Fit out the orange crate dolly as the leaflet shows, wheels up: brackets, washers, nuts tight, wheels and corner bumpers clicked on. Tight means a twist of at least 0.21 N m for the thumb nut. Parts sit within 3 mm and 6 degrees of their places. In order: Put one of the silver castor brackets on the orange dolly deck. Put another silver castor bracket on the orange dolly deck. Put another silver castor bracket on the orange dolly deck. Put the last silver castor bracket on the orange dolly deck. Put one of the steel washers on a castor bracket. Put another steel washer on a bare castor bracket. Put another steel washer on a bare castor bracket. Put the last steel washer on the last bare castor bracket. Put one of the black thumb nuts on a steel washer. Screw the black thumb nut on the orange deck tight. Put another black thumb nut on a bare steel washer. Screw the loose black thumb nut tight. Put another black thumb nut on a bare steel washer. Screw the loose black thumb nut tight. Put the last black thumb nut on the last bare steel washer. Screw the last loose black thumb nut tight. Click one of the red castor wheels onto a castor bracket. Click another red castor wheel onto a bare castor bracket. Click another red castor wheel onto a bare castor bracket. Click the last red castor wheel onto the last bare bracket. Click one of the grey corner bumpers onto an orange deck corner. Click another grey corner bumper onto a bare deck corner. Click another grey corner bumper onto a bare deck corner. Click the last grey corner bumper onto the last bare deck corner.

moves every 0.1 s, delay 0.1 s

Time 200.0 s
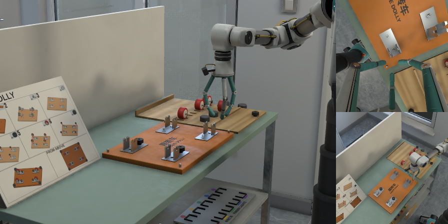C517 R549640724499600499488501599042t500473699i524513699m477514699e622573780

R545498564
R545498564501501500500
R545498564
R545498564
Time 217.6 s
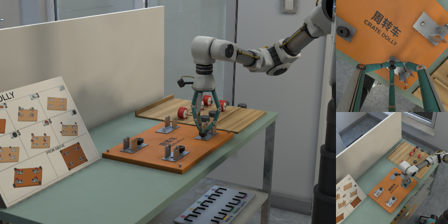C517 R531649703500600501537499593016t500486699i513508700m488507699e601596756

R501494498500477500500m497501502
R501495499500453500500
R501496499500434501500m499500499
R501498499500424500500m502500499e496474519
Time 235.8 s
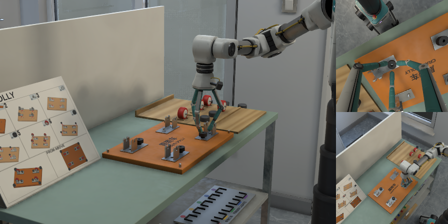C517 R531648703500600499401500490031t500479699i519511699m481511699e597581766

R501499498501476500500
R500499499500459500500
R500499499500445500500
R501499499500436500500
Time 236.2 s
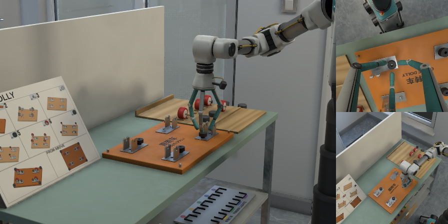C517 R531648703500600500408500462038t500475700i522513699m478513700e597579766

R501499499501431500500
R501499499500429500500
R501499499500429500500e497482507
R501499499500429500500
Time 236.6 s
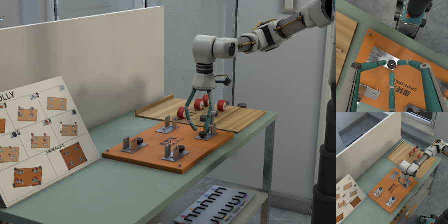C517 R531648703500600500458500409038t500475700i522513699m478513700e595575768

R500499499500428500500
R501499499500429500500
R501499499500431500500
R501500499500439500500
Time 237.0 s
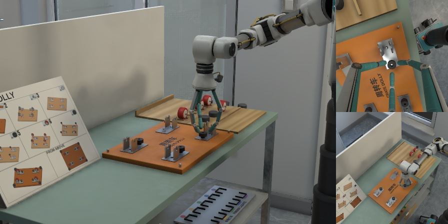C517 R531648703500600499535500406038t500475700i522513699m478513700e594570769

R501502499500450500500
R500506499501467501500
R501510499
R501509499
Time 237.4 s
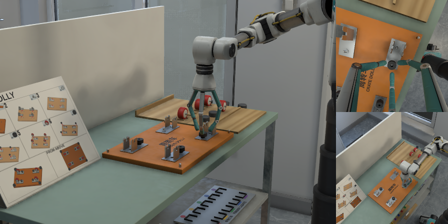C517 R531649703500600500577500436038t500475700i522513699m478513700e593567770

R501506499500497500500t500503500i498498500m502498500
Rt500508500i493496500m507496500
Rt500501500i498499500m502499500
Rt500507498i491495497m509495497
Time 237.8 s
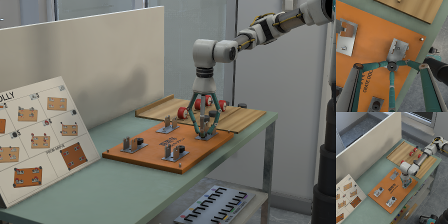C517 R531652703500600500579500439028t500480700i518510699m482510700e593568769

Rt500514495i483490493m517490493
Rt500521493i475485490m526485489
Rt500517495i480488493m521487492
Ri480488492m521487492
Rt500517495i479487492m521486492
R501500499t500517494i479487491m522486491
R501502499t500518494i478487491m522485491
Ri478486491m523485490
Rt500519493i476485489m524484489
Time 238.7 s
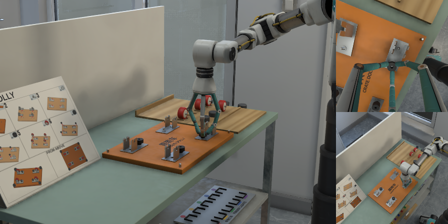C517 R531652703500600500579500439023t500482698i515509698m485510699e593568769

Rt500520493i475485489m525483489
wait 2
R501501499500510500500
R501501499500520500500
R501502499500528500500e503503501
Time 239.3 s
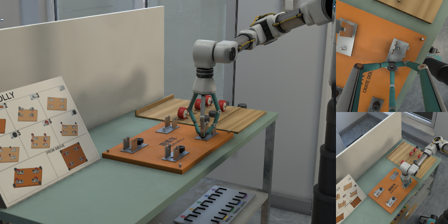C517 R531652703500600500578500438022t500483698i515509698m485510698e593569769

R501502499500531500500
R501501499500532500500
R501501499500532500500
R501501499500532500500i474486489m523481489
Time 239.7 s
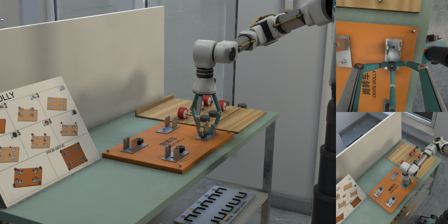C517 R531652703499600500555500417022t500483698i515508698m486511698e594570769

R501501499500532500500
R501501499500532500500
R501501499500532499500
R502502499500533499500i473488489m521479489
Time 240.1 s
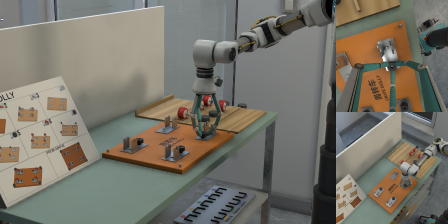C517 R531652703499600500524500403022t500482698i516507698m487511698e594572769

R502501499500532499500
R502501499500526500500i471490489m519477489
R502501499500520500500
R502501499501515500500
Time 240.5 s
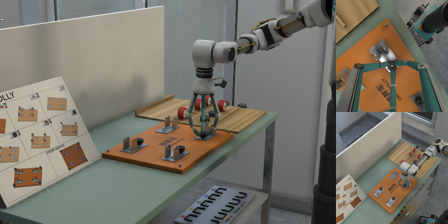C517 R530652703500600500491500400023t500482698i517507698m487512698e595574768

R503501498500513500500i469492489
R502501498500512500500
R503501498500511500500
R503501498500511500500
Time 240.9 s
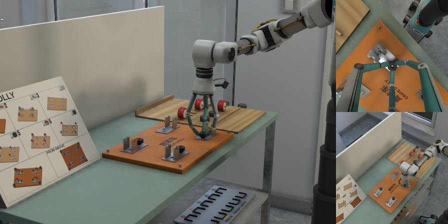C517 R530652703499600500476500403022t500483698i518507699m486508698e595575768

R503501498500511500500
R502501498500512500500i468493488
R501499499500497500500
hold
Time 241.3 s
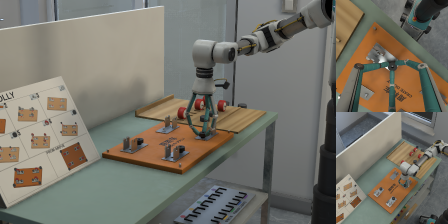C517 R530652703499600500466500406022t500483698i518507699m486509698e596576768

hold
hold
Rt501518494i468493488m521482490
R501499498500503500500
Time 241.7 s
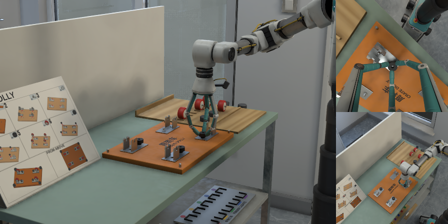C517 R530652703499600500472500404022t500484698i517508699m485508698e596576768

R501499498500507500500
R501499498500509500500
hold
Rt501518494i467494488m522482490
